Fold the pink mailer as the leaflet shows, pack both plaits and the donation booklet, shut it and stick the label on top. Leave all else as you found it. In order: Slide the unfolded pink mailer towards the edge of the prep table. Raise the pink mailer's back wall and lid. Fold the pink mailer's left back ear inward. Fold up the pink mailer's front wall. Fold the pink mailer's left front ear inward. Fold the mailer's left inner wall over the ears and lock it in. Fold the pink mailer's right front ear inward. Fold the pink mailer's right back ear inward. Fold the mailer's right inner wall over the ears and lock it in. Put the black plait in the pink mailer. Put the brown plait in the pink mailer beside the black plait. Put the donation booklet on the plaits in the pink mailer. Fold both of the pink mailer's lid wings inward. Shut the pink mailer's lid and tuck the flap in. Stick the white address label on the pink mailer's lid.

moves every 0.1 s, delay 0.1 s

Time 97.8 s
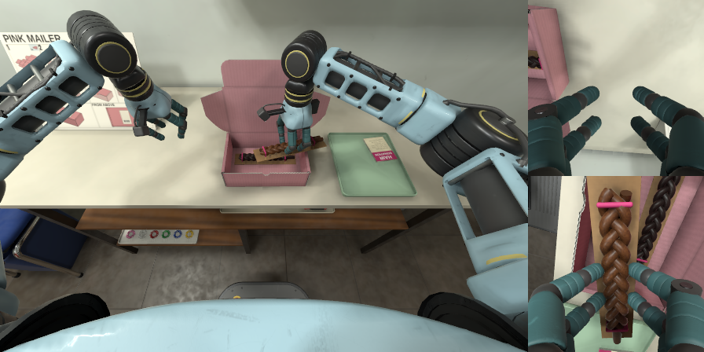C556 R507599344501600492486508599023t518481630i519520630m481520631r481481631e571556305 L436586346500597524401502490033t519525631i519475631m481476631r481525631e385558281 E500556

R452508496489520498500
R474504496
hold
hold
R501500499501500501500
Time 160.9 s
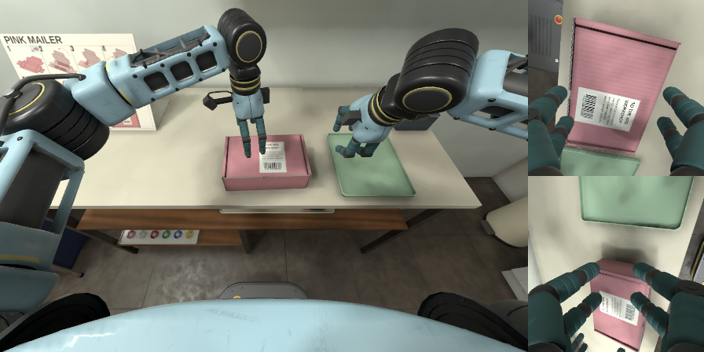C556 R544580332496590544506544410033t519476631i519525631m481524631r481476631e613538274 L481587344501600501475499597096t519556631i519443631m481444631r481555631e414545303 E500556

L428475486
L432476487
L451483490
L473490494
L490496497
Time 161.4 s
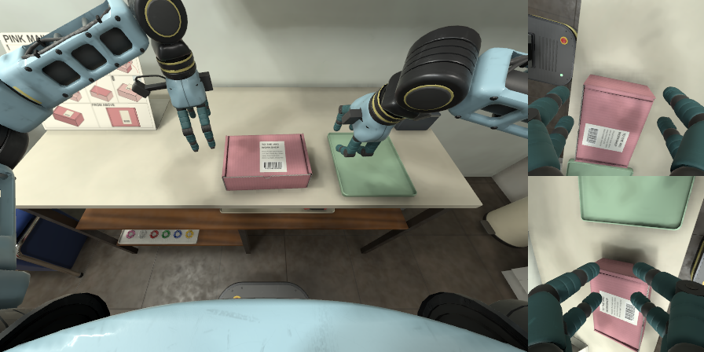C556 R544579332496590544506544410033t519476631i519525631m481524631r481476631e614538274 L455578339501600501475500597095t519556631i519444631m481444631r481555631e397543293 E500556

hold
hold
hold
hold
hold
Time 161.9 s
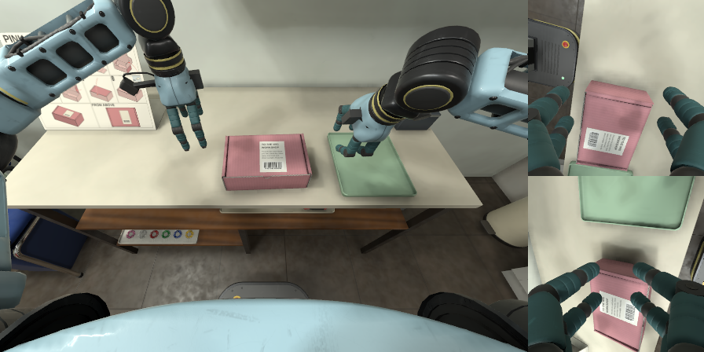C556 R544579332496590544506544410033t519476631i519525631m481524631r481476631e614538274 L455577339500600500475500597095t519556631i519444631m481444631r481555631e397543293 E500556

hold
hold
hold
hold
hold
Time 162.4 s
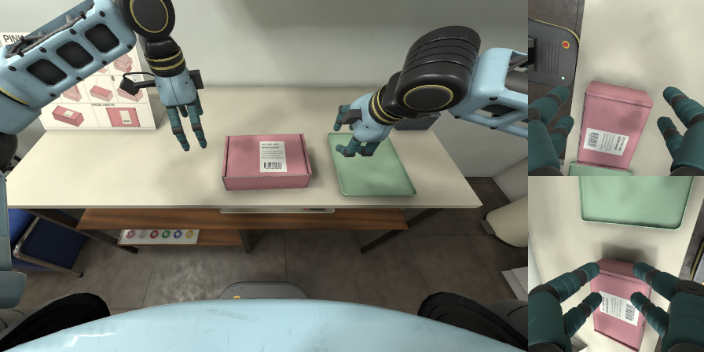C556 R544579332496590544506544410033t519476631i519525631m481524631r481476631e613538274 L455577339500600500475500597095t519556631i519444631m481444631r481555631e397543293 E500556

done
